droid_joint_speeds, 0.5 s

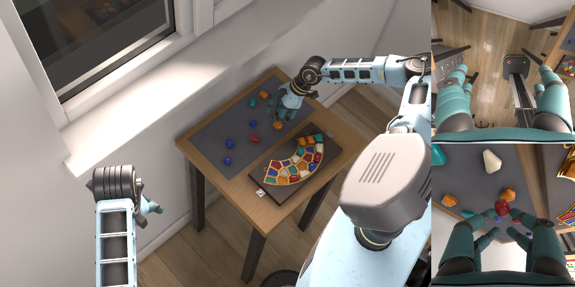R joints 29 81 -58 95 -83 44 44, 444 -403 65, 27 29 -92, -74 67 -1, 20, tips 18 -18 131, 19 18 131, -19 14 130, -19 -12 130. L joints 124 50 -105 101 -67 97 -41, 457 219 390, 0 0 -100, 0 -100 0, 112, tips 19 66 131, 19 -66 131, -19 -66 131, -19 66 131. Torso joints 795. Base. Camera 131 406 1366, 27 -41 -87, -81 -58 2

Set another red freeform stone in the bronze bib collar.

[0.08, -0.17, 0.03, -0.03, 0.03, 0.54, -1.06, 0.95, 0.000, 0.000, 0.000, 0.000, 0.000, 0.000, 0.000, 0.000, 0.000, 0.000, 0.000, 0.000, 0.00, 0.00, 0.00, 0.00, 0.00, 0.00, 0.00, 0.00, 0.000, 0.000, 0.000, 0.000, 0.000, 0.000, 0.000, 0.000, 0.000, 0.000, 0.000, 0.000, 0.000, 0.000, 0.000, 0.000]
